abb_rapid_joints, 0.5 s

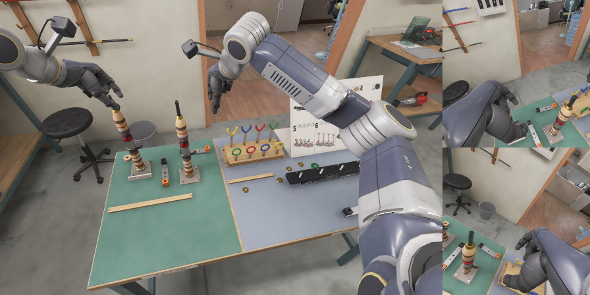R joints 28 90 -64 78 62 -83 49, 618 -97 327, 0 17 -99, 100 0 0, 36, tips 15 12 125, 15 82 126, 7 44 69, -10 41 62, -22 39 56. L joints 42 89 -60 76 81 -74 42, 620 155 368, 0 -47 -88, -100 0 0, 26, tips 15 -18 125, 15 -75 126, 6 -43 74, -10 -40 66, -21 -39 60. Torso joints 591. Base. Head -12 45. Camera 114 -17 653, 69 -15 -71, -21 -98 0
T_ROB_R: MoveAbsJ [27.7,90.0,-64.3,78.0,62.5,-83.0,48.9], vmax, fine, tool0;
T_ROB_R: g_MoveTo 35.9;
T_ROB_R: Set_thumb [14.8,12.2,124.8];
T_ROB_R: Set_index [15.1,81.8,125.7];
T_ROB_R: Set_middle [6.6,44.3,69.4];
T_ROB_R: Set_ring [-9.8,41.3,61.6];
T_ROB_R: Set_little [-21.7,39.0,56.4];
T_ROB_L: MoveAbsJ [41.5,89.3,-59.6,76.4,80.9,-73.9,41.8], vmax, fine, tool0;
T_ROB_L: g_MoveTo 26.3;
T_ROB_L: Set_thumb [15.2,-18.1,124.6];
T_ROB_L: Set_index [15.3,-75.4,126.0];
T_ROB_L: Set_middle [5.9,-43.4,74.2];
T_ROB_L: Set_ring [-10.0,-39.9,66.1];
T_ROB_L: Set_little [-21.0,-39.2,59.7];
Set_torso [591.1];
Set_base [0.0,0.0,0.0];
Set_head [-11.9,45.1];

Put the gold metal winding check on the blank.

T_ROB_R: MoveAbsJ [33.6,91.5,-61.9,77.5,66.6,-83.8,42.8], vmax, fine, tool0;
T_ROB_R: g_MoveTo 39.6;
T_ROB_R: Set_thumb [14.7,9.1,124.7];
T_ROB_R: Set_index [15.1,84.4,125.6];
T_ROB_R: Set_middle [6.6,43.4,73.9];
T_ROB_R: Set_ring [-9.8,41.4,64.9];
T_ROB_R: Set_little [-20.6,38.9,59.0];
T_ROB_L: MoveAbsJ [41.4,89.7,-59.4,76.1,81.2,-74.1,41.7], vmax, fine, tool0;
T_ROB_L: g_MoveTo 26.6;
T_ROB_L: Set_thumb [14.9,-17.8,124.6];
T_ROB_L: Set_index [15.2,-75.1,126.0];
T_ROB_L: Set_middle [5.8,-43.7,73.8];
T_ROB_L: Set_ring [-10.1,-39.9,65.1];
T_ROB_L: Set_little [-21.4,-38.8,59.2];
Set_torso [587.3];
